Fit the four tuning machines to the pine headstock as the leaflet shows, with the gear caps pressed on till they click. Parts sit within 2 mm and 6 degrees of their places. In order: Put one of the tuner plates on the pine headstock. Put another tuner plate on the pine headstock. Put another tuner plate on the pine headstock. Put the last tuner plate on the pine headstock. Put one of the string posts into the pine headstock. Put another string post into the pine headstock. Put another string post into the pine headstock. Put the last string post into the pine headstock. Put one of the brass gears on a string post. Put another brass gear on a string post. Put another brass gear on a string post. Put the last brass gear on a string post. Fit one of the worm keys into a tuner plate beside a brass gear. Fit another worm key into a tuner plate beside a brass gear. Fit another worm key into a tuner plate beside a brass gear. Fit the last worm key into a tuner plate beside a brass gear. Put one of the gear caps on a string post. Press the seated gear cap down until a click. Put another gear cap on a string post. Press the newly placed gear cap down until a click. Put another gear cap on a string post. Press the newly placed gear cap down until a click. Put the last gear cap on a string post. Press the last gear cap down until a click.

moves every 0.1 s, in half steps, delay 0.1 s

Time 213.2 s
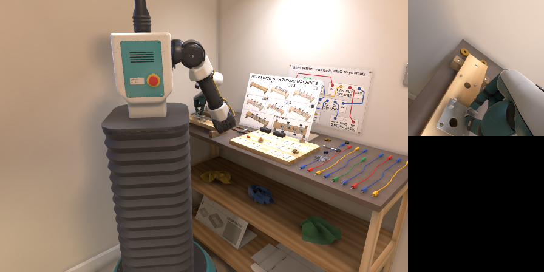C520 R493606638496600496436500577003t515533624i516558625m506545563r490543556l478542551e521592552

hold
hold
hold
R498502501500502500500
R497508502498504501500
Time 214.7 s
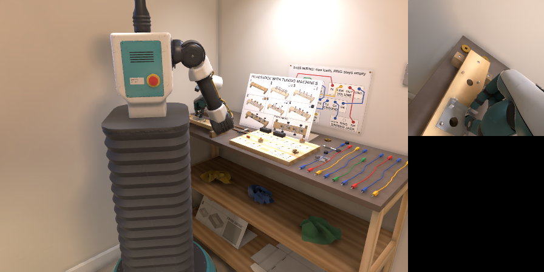C520 R492610638495600496437500578006t515532624i516560625m506545563r490543556l478542551e518593551

hold
Rt500499500i499503500m500500502r500499501l500499501
Rm500501504r500499502
Rt500500501i499502500m500499505r500498506l501498505
Ri500501500m500498508r500499504l501499503
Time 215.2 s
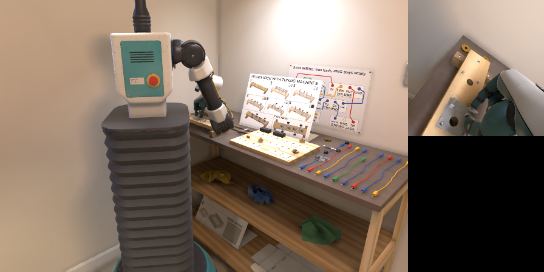C520 R492610638495600496437500578010t515529624i515564625m507545566r490541558l478540553e518593551

Ri500501500l501499506
Rm500500505r501498503
Rr501498503l501499504
Rm500500502r500499503l500500502
R498482501t500498500i500501500l500500501
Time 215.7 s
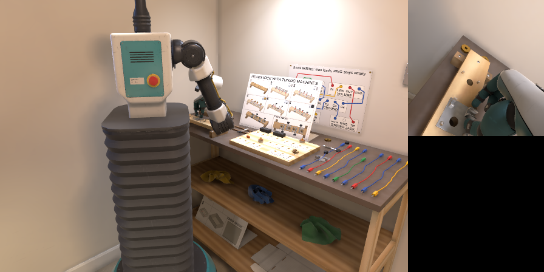C520 R492610638495600496437500578010t515529625i515565626m507544574r491539564l479539559e518593551

R501456502500502500500r500501501
R517444505500512500500r500501501
R539454510500524500500r500501501
R555474518502534499500r500500501
R560490519502538499500
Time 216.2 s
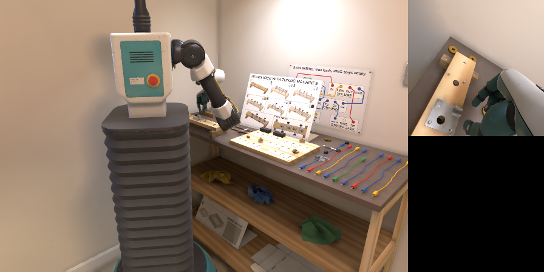C520 R499601641495600497449500586012t515527625i515566626m507543574r490540565l478539560e528588553

R562502517500540497500
R560506519500538497500
R555506518502534499500
R544504514502528499500
R529504508500520500500
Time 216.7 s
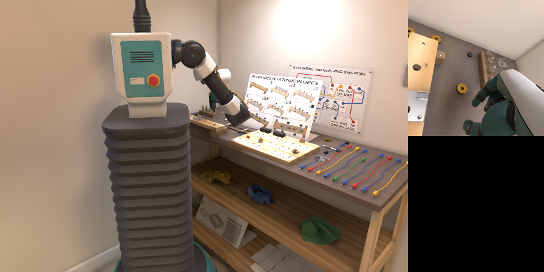C520 R514602645495600499478500597012t515527625i515566626m507543574r490540566l479539560e537583550

R511500504
hold
hold
hold
B501500505
B504502518
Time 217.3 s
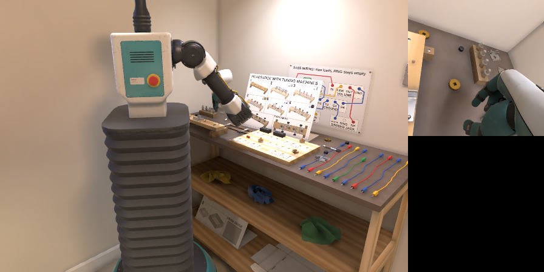C520 R516603646495600499482500598012t515527625i515566626m507543574r490540566l479539560e537583550

B509505536
B513507552
B515508562
B514509563
B513508557
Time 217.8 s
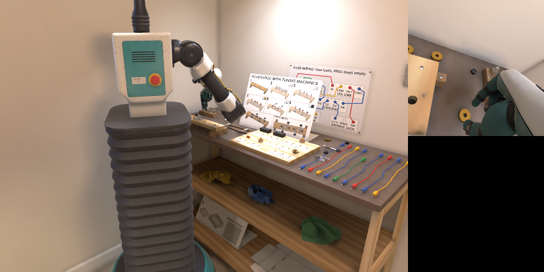C520 R492603661495600498466500594012t515527625i515566626m507543574r490540566l479539560e527583572

B510506543
R501496494502500499500 B506503525
hold
hold
hold
